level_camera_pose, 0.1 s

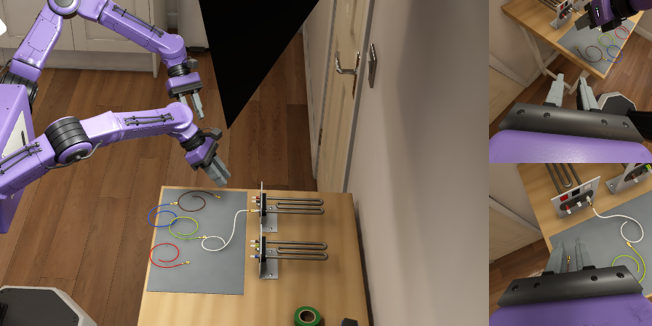R -23 1313 1589, 59 79 -18, -29 -1 -96, 22. L -111 1260 1805, 34 67 -66, -89 0 -45, 28. Camera 2205, 2 62 78, 100 -3 0
R494828647559579482471499404022 L472815701534567434411500455028

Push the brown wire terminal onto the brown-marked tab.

R490837653556579477464499407022
